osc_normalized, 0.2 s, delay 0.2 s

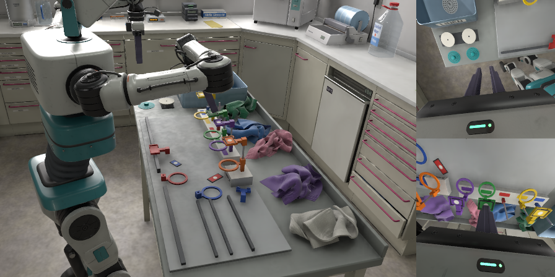R 501 -112 180, 38 -11 -92, 30 95 2, 0. L 400 330 255, 0 0 -100, -31 -95 0, 24. Base. Camera -183 -1126 738, 48 73 -49, 85 -53 3

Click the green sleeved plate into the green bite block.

[0.002, 0.001, -0.023, 0.000, 0.000, 0.000, 1.00, 0.000, 0.000, 0.000, 0.000, 0.000, 0.000, 0.62, 0.000, 0.000, 0.000]
